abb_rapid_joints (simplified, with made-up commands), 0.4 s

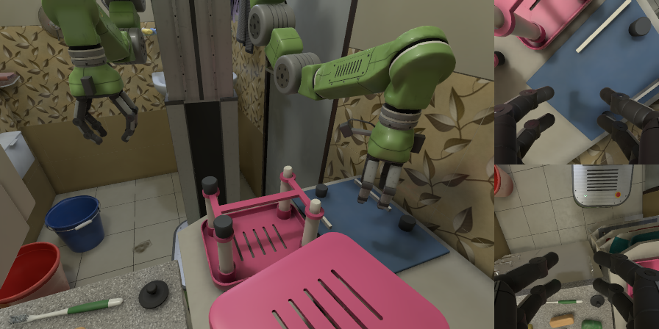R joints 1 -60 89 90 106 164 14, 335 -203 232, 0 0 -100, 0 100 0, 39, tips 18 -28 147, 18 27 146, -18 27 146, -18 -27 146. L joints 16 15 28 70 121 148 68, 540 329 153, 0 -1 -100, -81 58 0, 52, tips 18 34 147, 18 -34 147, -18 -34 147, -18 34 147. Torso joints 839. Base. Camera 901 2 487, -82 15 -55, 18 98 -1
T_ROB_R: MoveAbsJ [1.4,-60.1,88.6,89.9,105.7,164.1,14.2], v10, fine, tool0;
T_ROB_R: g_MoveTo 39.4;
T_ROB_R: Set_thumb [18.4,-28.0,146.5];
T_ROB_R: Set_index [18.4,27.5,146.3];
T_ROB_R: Set_middle [-18.4,27.5,146.3];
T_ROB_R: Set_ring [-18.4,-27.5,146.3];
T_ROB_L: MoveAbsJ [16.2,14.7,27.7,70.0,120.5,147.7,68.3], v10, fine, tool0;
T_ROB_L: g_MoveTo 52.2;
T_ROB_L: Set_thumb [18.4,34.2,146.6];
T_ROB_L: Set_index [18.4,-34.0,146.6];
T_ROB_L: Set_middle [-18.4,-34.4,146.7];
T_ROB_L: Set_ring [-18.4,33.8,146.9];
Set_torso [839.1];
Set_base [0.0,0.0,0.0];

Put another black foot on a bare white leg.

T_ROB_R: g_MoveTo 39.9;
T_ROB_R: Set_thumb [18.4,-28.2,146.5];
T_ROB_R: Set_index [18.4,28.2,146.4];
T_ROB_R: Set_middle [-18.4,28.2,146.4];
T_ROB_R: Set_ring [-18.4,-28.2,146.4];
T_ROB_L: MoveAbsJ [25.6,21.8,15.6,67.2,131.8,131.9,82.0], v300, fine, tool0;
T_ROB_L: g_MoveTo 52.0;
T_ROB_L: Set_thumb [18.4,34.0,146.6];
T_ROB_L: Set_index [18.4,-34.2,146.6];
T_ROB_L: Set_middle [-18.4,-34.5,146.7];
T_ROB_L: Set_ring [-18.4,34.1,146.8];
